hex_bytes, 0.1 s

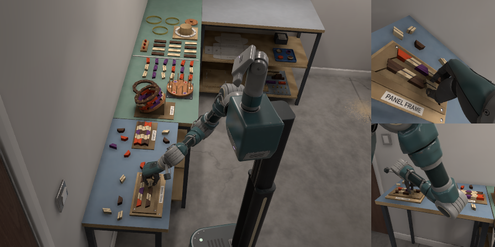R -95 1390 1105, -2 100 1, -100 -2 7, 7, tips 15 30 125, 16 59 126, 6 45 63, -10 42 56, -22 41 51. Base. Camera 1433, 4 67 74, 100 -5 0

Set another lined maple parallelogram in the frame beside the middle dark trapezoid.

8027FA820800800800FFF800800800800800800800800800800800800800800800800800800
